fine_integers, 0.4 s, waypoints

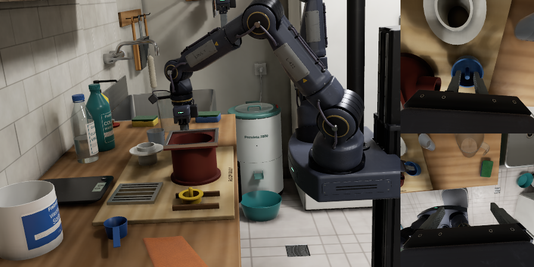R 366 -255 363, 0 0 -100, 0 -100 0, 110. L 504 78 62, 0 0 -100, 0 -100 0, 30. Base. Camera 339 1461 491, 8 -96 -28, -99 -6 -8
36605,-25469,36288,-31405,37,14,11000,50388,7787,6217,-31390,5,62,2994,0,0,0

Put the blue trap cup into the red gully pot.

36632,-25467,36279,-31409,38,-3,11000,50348,7749,6349,-31400,-1,33,794,-2,-6,-4
